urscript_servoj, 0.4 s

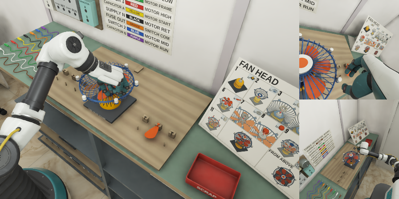R joints 6 47 114 17 -95 60, 426 -481 192, 0 0 -100, 64 -76 0, 25, tips 15 27 124, 23 67 125, 6 67 125, -10 40 66, -22 39 59. Torso joints 450. Base. Camera 18 -861 731, 60 35 -72, 52 -85 1
servoj([0.1012, 0.8261, 1.9930, 0.3026, -1.6629, 1.0535])
rq_move(189)
set_thumb([0.015, 0.027, 0.124])
set_index([0.023, 0.067, 0.125])
set_middle([0.006, 0.067, 0.125])
set_ring([-0.010, 0.040, 0.066])
set_little([-0.022, 0.039, 0.059])
set_torso([0.450])
set_base([0.000, 0.000, 0.0000])

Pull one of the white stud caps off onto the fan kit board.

servoj([0.0940, 0.7290, 1.9200, 0.2079, -1.5953, 1.0029])
rq_move(213)
set_thumb([0.016, 0.035, 0.122])
set_index([0.023, 0.064, 0.124])
set_middle([0.006, 0.063, 0.124])
set_ring([-0.010, 0.040, 0.065])
set_little([-0.021, 0.039, 0.058])
